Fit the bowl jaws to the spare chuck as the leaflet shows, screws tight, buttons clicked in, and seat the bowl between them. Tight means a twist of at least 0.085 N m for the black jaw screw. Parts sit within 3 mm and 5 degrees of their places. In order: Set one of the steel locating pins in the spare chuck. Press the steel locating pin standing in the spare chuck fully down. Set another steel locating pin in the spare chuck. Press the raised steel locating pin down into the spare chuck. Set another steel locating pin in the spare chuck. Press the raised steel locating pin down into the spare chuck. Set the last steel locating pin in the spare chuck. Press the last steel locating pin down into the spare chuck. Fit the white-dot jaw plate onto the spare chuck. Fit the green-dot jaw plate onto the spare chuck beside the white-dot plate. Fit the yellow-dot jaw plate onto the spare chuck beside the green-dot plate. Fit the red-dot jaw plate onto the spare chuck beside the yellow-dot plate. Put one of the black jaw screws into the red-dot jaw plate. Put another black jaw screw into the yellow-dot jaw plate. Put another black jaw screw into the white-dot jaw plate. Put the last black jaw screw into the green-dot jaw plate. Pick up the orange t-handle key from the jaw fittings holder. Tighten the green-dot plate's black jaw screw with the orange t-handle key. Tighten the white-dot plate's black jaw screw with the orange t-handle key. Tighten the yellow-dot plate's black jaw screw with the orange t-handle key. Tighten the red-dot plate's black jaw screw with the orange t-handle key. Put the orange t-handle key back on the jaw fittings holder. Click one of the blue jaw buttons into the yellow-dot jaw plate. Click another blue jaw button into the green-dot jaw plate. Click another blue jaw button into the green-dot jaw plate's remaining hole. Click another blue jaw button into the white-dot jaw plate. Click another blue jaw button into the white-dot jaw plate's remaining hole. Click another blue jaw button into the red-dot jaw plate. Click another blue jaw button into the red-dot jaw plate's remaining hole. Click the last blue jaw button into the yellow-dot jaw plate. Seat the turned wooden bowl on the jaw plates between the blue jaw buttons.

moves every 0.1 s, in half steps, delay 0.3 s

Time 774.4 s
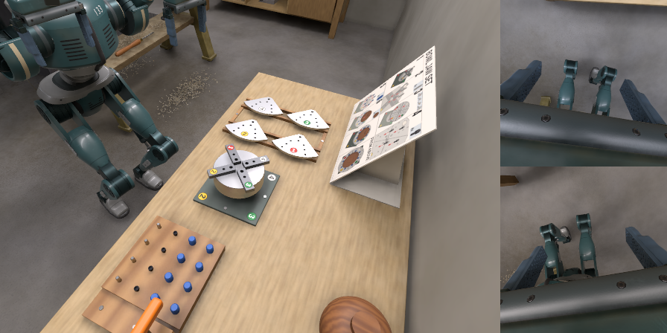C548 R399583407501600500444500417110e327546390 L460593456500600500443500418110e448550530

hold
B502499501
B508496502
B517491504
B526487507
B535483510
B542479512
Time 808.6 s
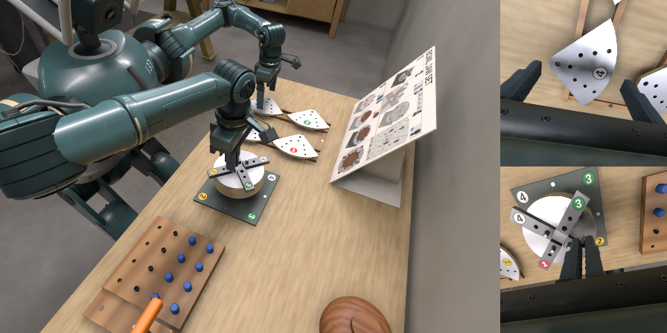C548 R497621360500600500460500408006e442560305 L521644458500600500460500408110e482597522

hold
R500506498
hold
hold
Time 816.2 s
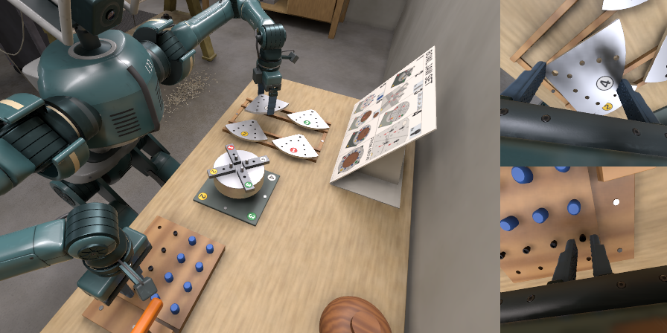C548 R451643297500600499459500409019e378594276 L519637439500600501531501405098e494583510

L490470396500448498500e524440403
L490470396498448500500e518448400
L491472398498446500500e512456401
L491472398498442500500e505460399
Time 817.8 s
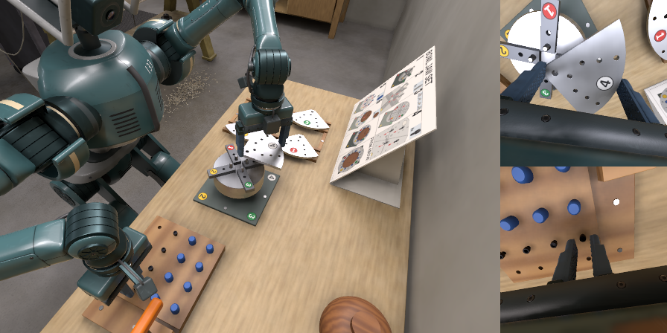C548 R451643297500600499459500409019e378594276 L513623373499600500593500536098e502554445

hold
L500502500
L502506500
L502510500500500502500
L502510500
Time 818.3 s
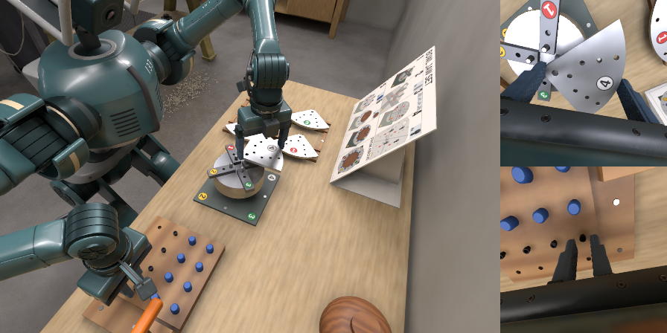C548 R451643297500600500459500409019e378594276 L513625373500600500593500537098e502554445

L502508500
L500506500
L500504500
L500504500
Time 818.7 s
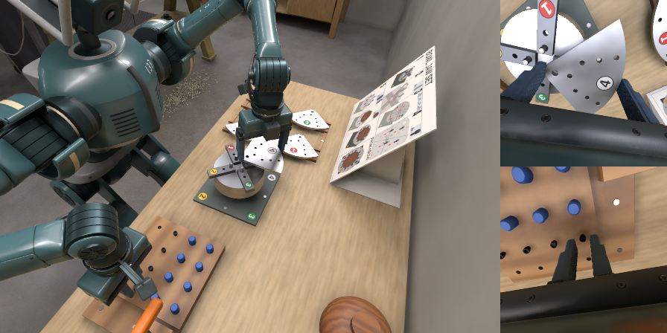C548 R451643297500600500459500409019e378594276 L513627373499600500593501536098e503555445

L500504500
L500504500
L500506500
L500508500
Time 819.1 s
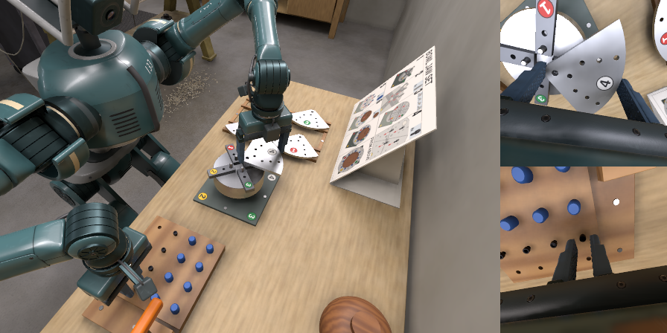C548 R451643297500600500459500409019e378594276 L513628372499600500593501536098e503555445

L500508500
L500508500
L500508500
L500508500
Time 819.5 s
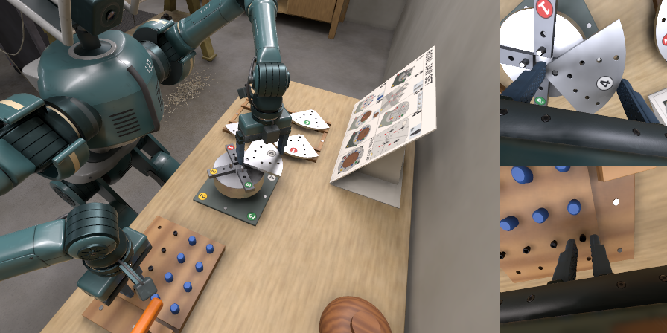C548 R451643297500600500459500409019e378594276 L513629372499600500593501536098e504556444

hold
hold
L500500500500500500500
hold
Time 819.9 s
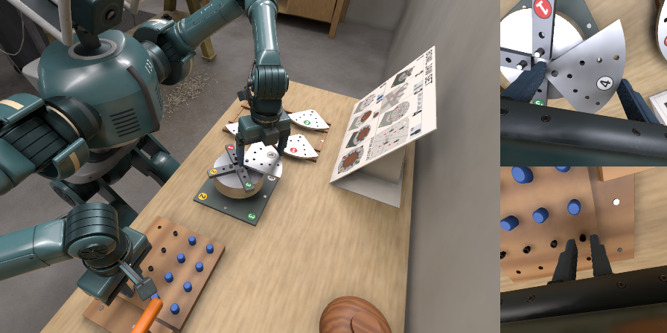C548 R451643297500600499459500409019e378594276 L513631372499600500593501536098e504556444

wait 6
L500500500500500500510
L500500500500500500508
hold
L500490500
L500478500500502500500
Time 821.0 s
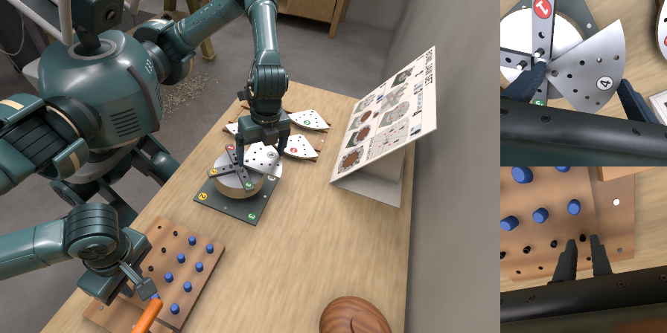C548 R451643297500600500459500409019e378594276 L513631372499600500593501536103e504556444

L503472503500518500500
L508476510500542502500
L518486525500560502500
L527492541500568500500
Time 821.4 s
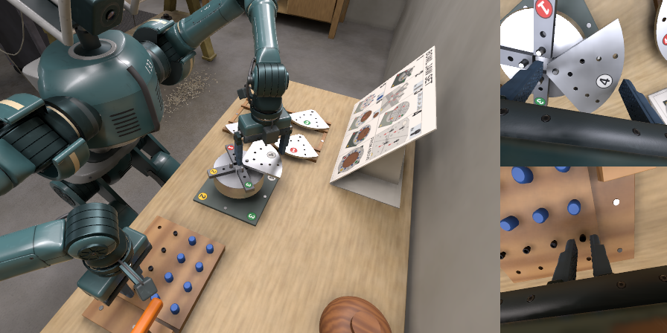C548 R451643297500600500459500409019e378594276 L513629372499600500593500536106e504556445

L537500560500570500500
L546506572500570500500e515524570
L554512583500570500500e512526577
L558512592500568500500e509530582
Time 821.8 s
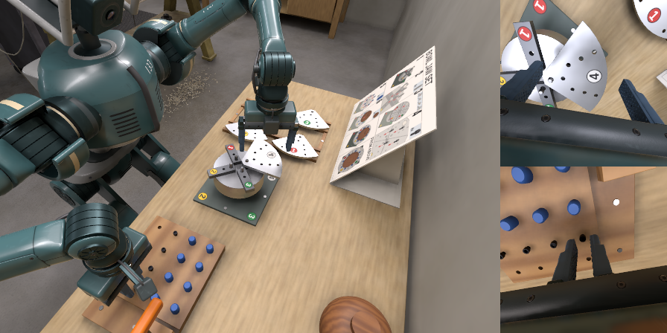C548 R451643297500600500459500409019e378594276 L516625377499600500600501499106e506558450

L561516595500566500500
L561518595500562500500
L561518593500560500500
L561518595502560500500
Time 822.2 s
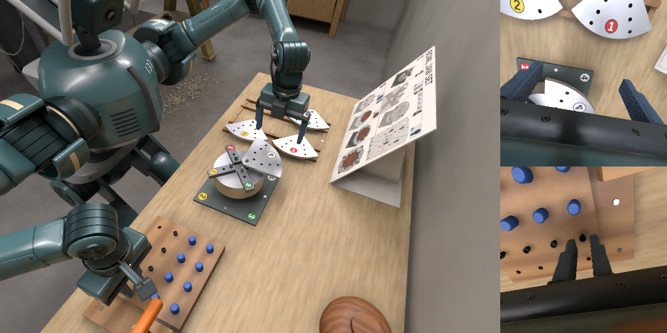C548 R451643297501600500459500409019e378594276 L527627394499600500587500451106e509564466

L563522595502564500500e490532559
L561522593500566500500e487530554
L558524588500568500500e488530548
L554526583500568500500
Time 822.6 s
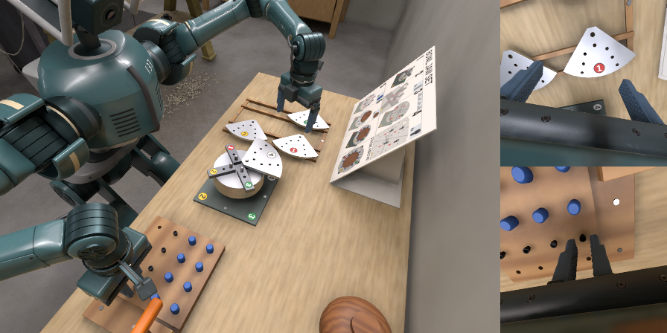C548 R451643297500600500459500409019e378594276 L541631417500600500554500416106e508574485

L548526570502570498500
L537526558500572498500
L525524540500568500500
L515524523500560500500
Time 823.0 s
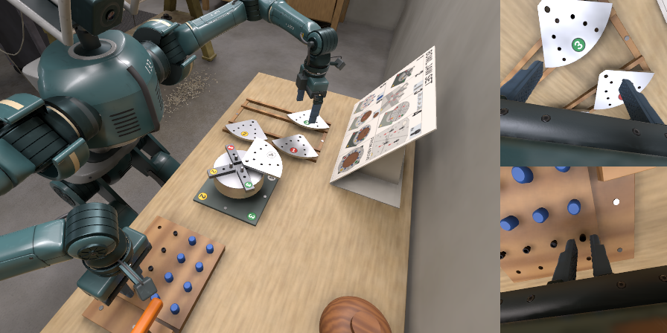C548 R451643297501600500459500409019e378594276 L552636433499600500514500401106e507579492

L508522509502542500500
L503520503
L500514500500504500500
hold
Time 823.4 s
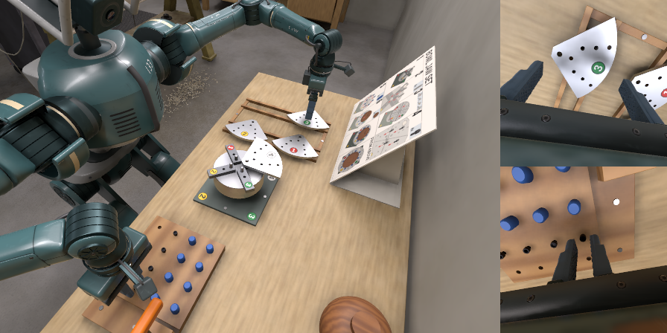C548 R451643297500600500459500409019e378594276 L557641442499600500467499405106e506584496

hold
hold
L498516500500500500504e500500500
L498532502e498502502
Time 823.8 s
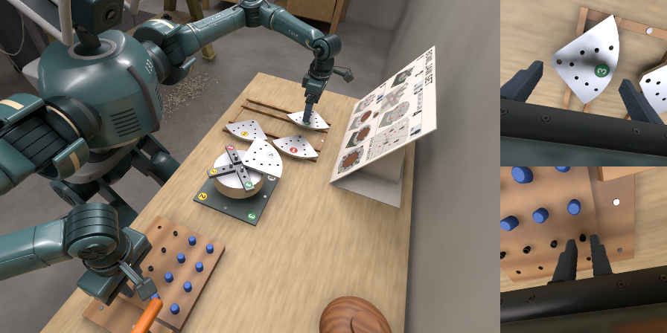C548 R451643297500600500459500409019e378594276 L558644442500600500459500409106e506586496

L498538502
L500534502
L500520500
hold
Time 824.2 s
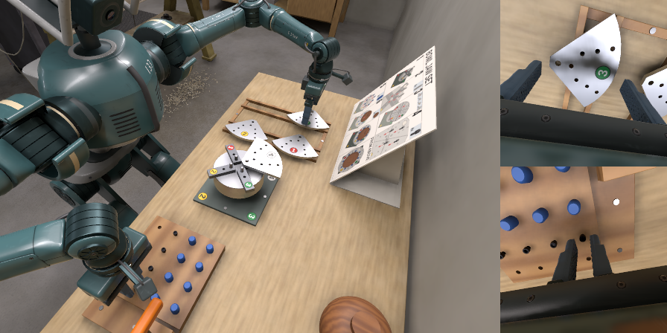C548 R451643297500600500459500409019e378594276 L557647442500600500459500409110e506586497

hold
L500500500
L500500500500500500460
L500500500500500500460
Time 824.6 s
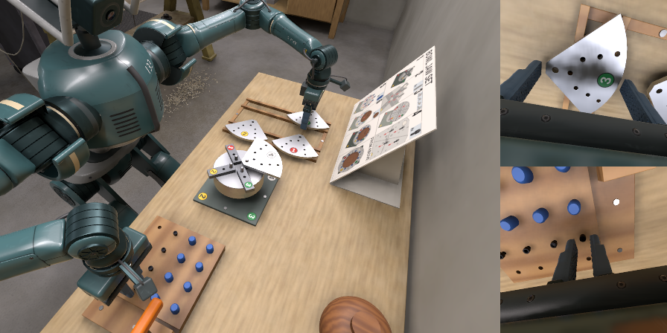C548 R451643297500600500459500409019e378594276 L557652443500600500459500409110e506587497

L500500500500500500460
L500500500500500500490
L500498500500500500490
L500486500500500500490
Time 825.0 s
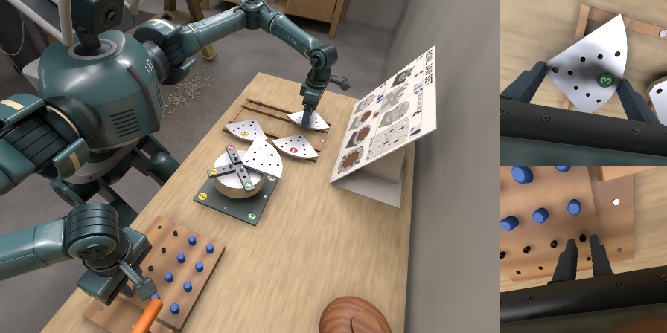C548 R451643297500600500459500409019e378594276 L557652443500600500459500409099e506587497

L497468497500498500500
L488448480500486500500
L477438460500476500500
L462440437500472500500
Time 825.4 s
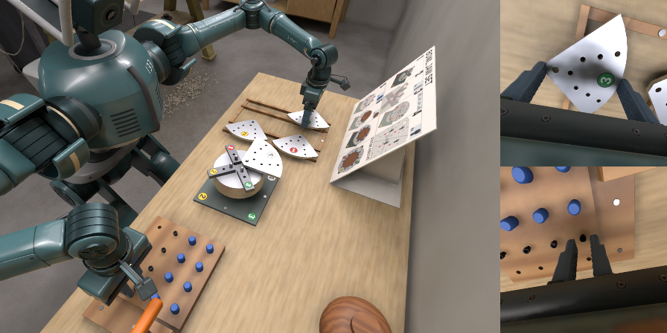C548 R451643297500600500459500409019e378594276 L557650443499600500459500409098e506587497

L450446421500474500500
L444454410500478500500e511462457
L446458407500482500500e512460448
L443464406500482500500e512462442
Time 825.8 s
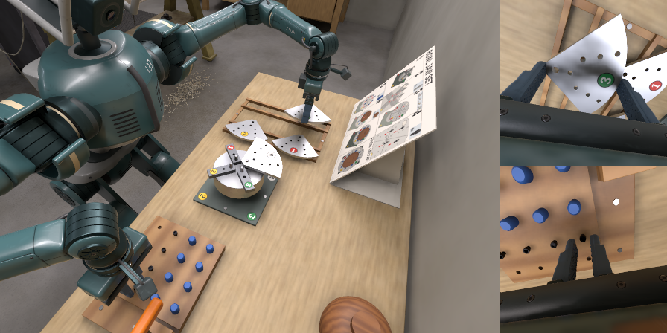C548 R451643297500600499459500409019e378594276 L551639433500600500475500403098e507582494

L443468406500484500500e511466438
L443472404498484500500e510468432
L443474404498484500500e507468427
L443474404500484500500e504470423
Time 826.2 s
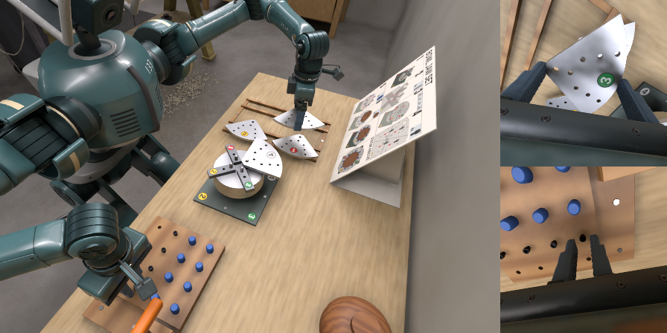C548 R451643297500600499459500409019e378594276 L540630413500600500489500401098e509575483

L441476404500484500500e501472418
L440480402498484500500e496474415
L442482402498484500500e490476412
L442484402500484500500e485480409
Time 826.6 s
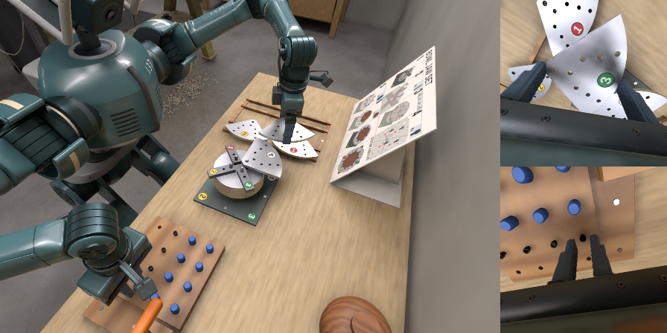C548 R451643297500600499459500409019e378594276 L528625393500600501500501400098e511568468

L440486402500482500500e480484408
L440490402500478500500e476486407
L443498406498476498500e473492410
L453510424498472498500e476498425
